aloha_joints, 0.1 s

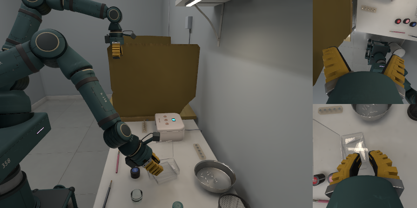R joints -37 74 -53 99 -47 -29 66, 682 -113 84, 64 11 -76, 18 -98 0, 20. L joints 6 14 -1 90 -20 74 -1, 516 331 417, 0 0 -100, 0 -100 0, 87. Torso joints 104. Camera 646 -634 534, 6 93 -37, 100 -7 0
[0.097, 0.242, -0.019, 1.575, -0.357, 1.299, -0.023, 1.00, -0.647, 1.295, -0.918, 1.725, -0.827, -0.509, 1.156, 0.23, 0.104]

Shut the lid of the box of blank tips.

[0.097, 0.241, -0.019, 1.574, -0.356, 1.301, -0.024, 1.00, -0.677, 1.156, -0.890, 1.747, -0.984, -0.413, 1.238, 0.00, 0.103]
